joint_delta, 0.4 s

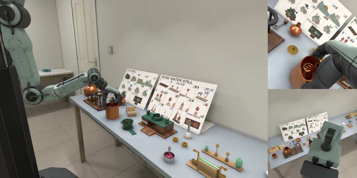R joints -16 -1 114 17 -80 -27, 498 199 88, 0 0 -100, 70 71 0, 84, tips 20 4 149, 31 107 150, 8 108 150, -13 49 76. Torso joints 674. Base. Camera 740 -779 486, -9 96 -27, 100 9 -1

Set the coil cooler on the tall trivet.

R500505516499481506485t502533497i499482499m500483498r500500495 B500500500
